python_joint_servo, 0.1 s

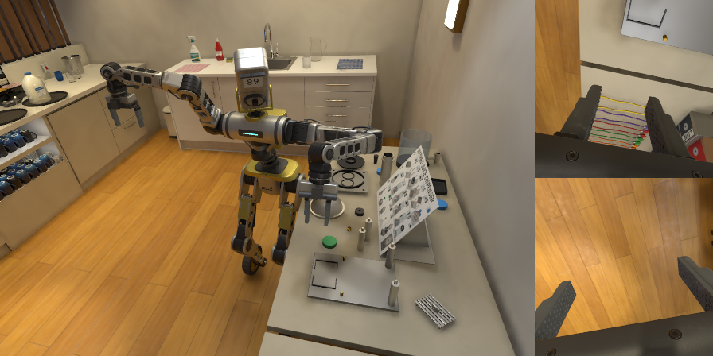R joints 142 -13 98 79 41 104 106, 344 -429 461, 0 0 -100, -10 100 0, 110. L joints 119 72 -102 98 -92 85 -147, 486 406 289, 38 5 -92, -14 99 0, 48. Torso joints 362. Base. Camera 1199 610 941, -75 -38 -55, -40 91 -8
right.servo_j([2.480, -0.223, 1.704, 1.379, 0.709, 1.807, 1.843])
right.gripper.move(0.110)
left.servo_j([2.075, 1.255, -1.780, 1.702, -1.599, 1.486, -2.564])
left.gripper.move(0.048)
torso.move(0.362)
base.move(0.000, 0.000, 0.000)

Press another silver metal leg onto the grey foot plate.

right.servo_j([2.482, -0.227, 1.703, 1.382, 0.708, 1.808, 1.842])
left.servo_j([2.076, 1.259, -1.780, 1.703, -1.599, 1.487, -2.566])
base.move(0.002, 0.000, 0.030)
